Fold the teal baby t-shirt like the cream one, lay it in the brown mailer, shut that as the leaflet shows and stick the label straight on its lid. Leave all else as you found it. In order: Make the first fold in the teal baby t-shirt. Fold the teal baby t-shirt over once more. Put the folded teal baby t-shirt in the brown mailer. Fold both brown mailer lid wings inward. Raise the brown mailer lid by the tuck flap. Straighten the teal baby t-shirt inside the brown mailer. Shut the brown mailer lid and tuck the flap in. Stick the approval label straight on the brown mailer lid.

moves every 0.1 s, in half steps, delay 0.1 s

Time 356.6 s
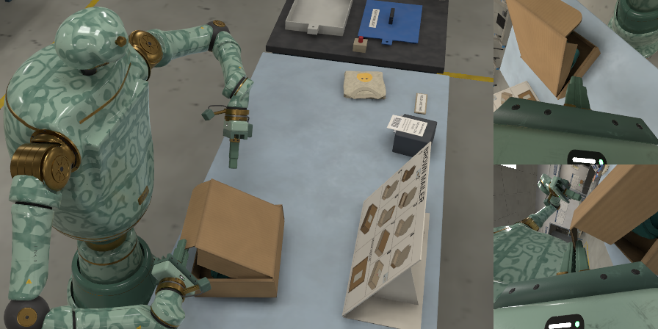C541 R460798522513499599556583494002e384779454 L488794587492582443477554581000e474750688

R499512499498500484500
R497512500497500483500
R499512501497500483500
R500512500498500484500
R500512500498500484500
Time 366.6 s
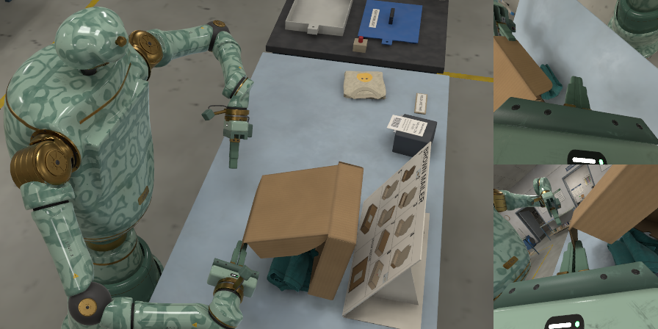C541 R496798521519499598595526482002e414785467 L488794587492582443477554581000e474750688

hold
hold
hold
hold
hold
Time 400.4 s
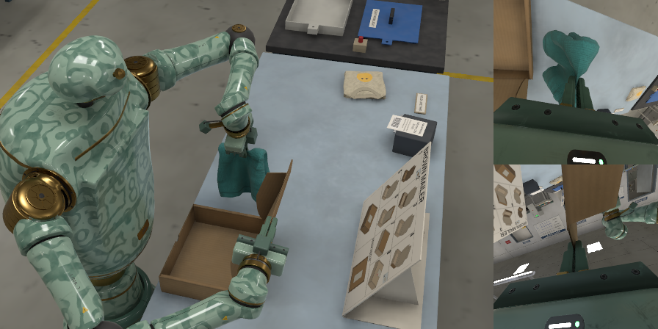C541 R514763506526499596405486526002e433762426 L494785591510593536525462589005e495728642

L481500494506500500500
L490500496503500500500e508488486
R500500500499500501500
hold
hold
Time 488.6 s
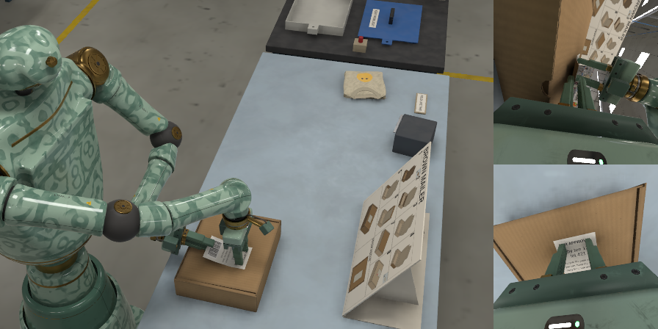C541 R495822530507600498474500404036e431750495 L476818537595521476520402495009e440791618

L486496503
L482496505500500500505
L478498506
L476498508
L478496506
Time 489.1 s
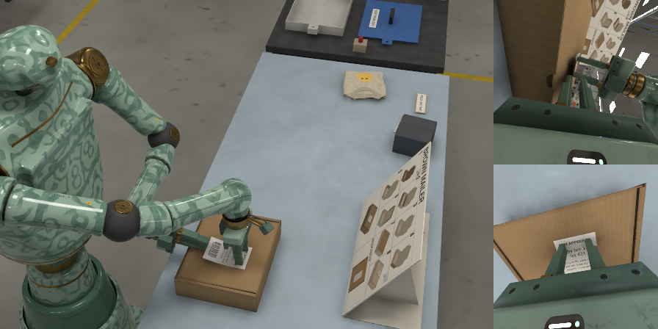C541 R495822530507600498474500404036e431750495 L471817538595521476521402495014e437793620

L479494508500500500504
L483492512500502500500
L488490522501502501506
L491488533502504504500
L496484543502506507507e516476550
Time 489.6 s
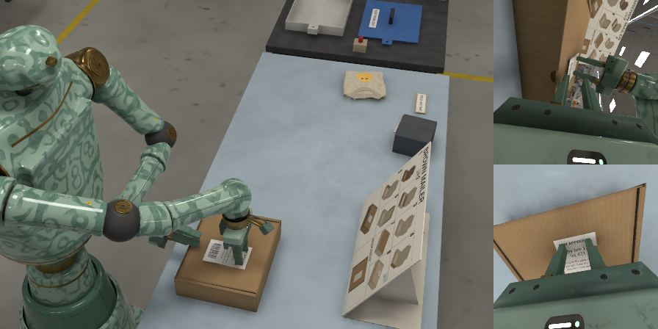C541 R495822530507600498474500404036e431750495 L467815542594522475521403494024e435793625

L497482552502508510500e522466562
L500480558503508511506
L502480559505510510500
L503478558503510508506
L505480554503508508500
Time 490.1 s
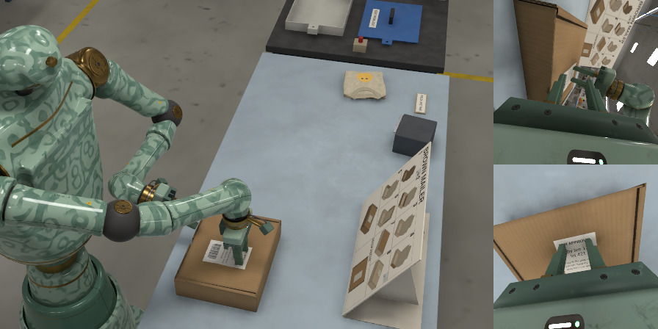C541 R495822530507600498474500404036e431750495 L466810557589531468529405489043e440782643

L504484545503506508507
L504488534502504507500
L502494521502502504500
L502498510
hold
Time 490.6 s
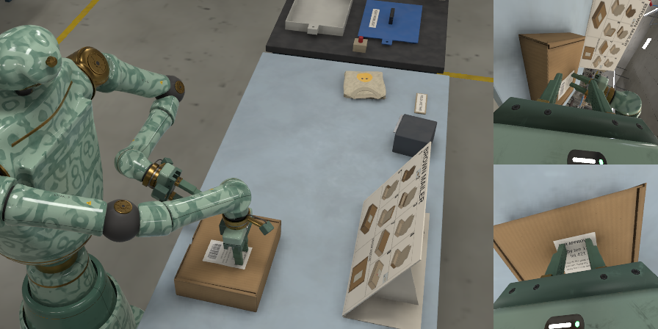C541 R495822530507600498474500404036e431750495 L467807566586537465535407486050e440774653

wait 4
L501500499
hold
hold
hold
R500502500
R499498501
R499494501501498501500
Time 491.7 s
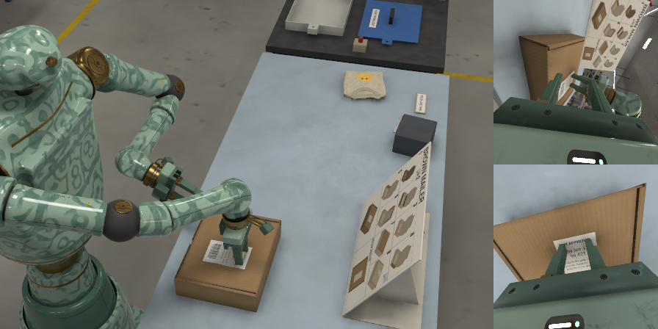C541 R495822530507600498474500404036e431750495 L467807566586537465535407486050e440774653

R496490502
R493488502
R492490500
R490492502
R489494503
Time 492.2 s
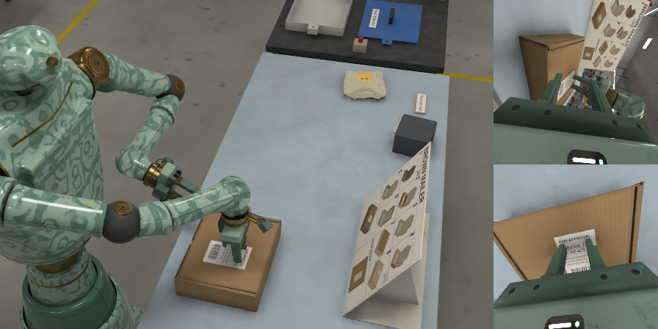C541 R494820530506600498474500403036e432748492 L467807566586537465535407486050e440774653

R489496503
R489498503
R489498503
R487496502
R487496502
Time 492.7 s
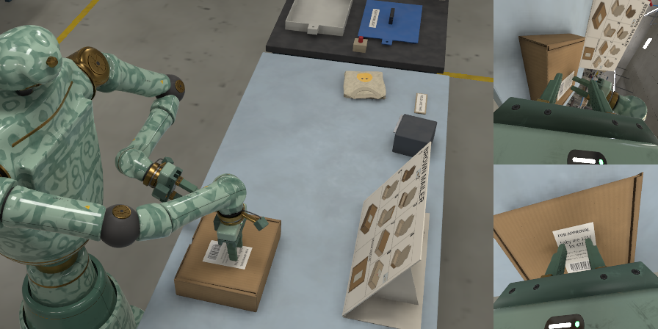C541 R491819531506600498474500403036e432748489 L467807566586537465535407486050e440774653

R489498503
R489502503
R489502503
R487502502
R489502503
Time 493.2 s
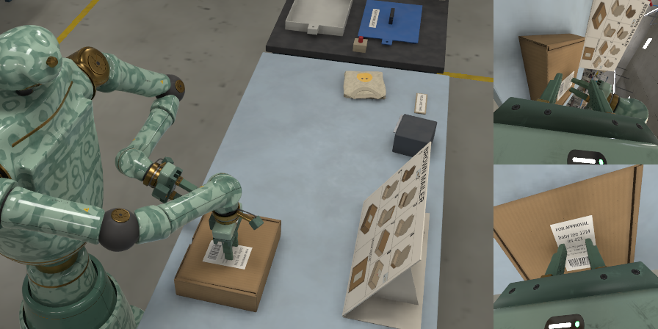C541 R488819532506600498475500403036e431748486 L467807566586537465535407486050e440774653

R492506503
R494508503
R497510500
R499510499
R500508500
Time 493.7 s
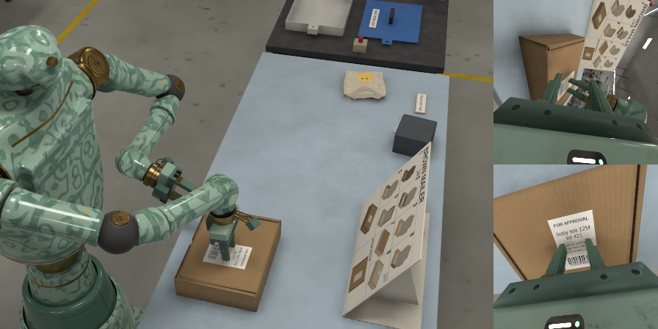C541 R486821532506600498474500403036e431750486 L467807566586537465535407486050e440774653

R499506501
R499504501
R500504500
R500506500
hold
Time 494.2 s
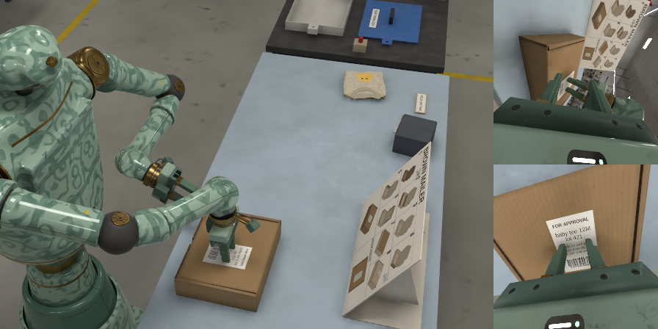C541 R487822532506600498474500403036e431750487 L467807566586537465535407486050e440774653

hold
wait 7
R499500499
R499496499
R500492500
R496488502
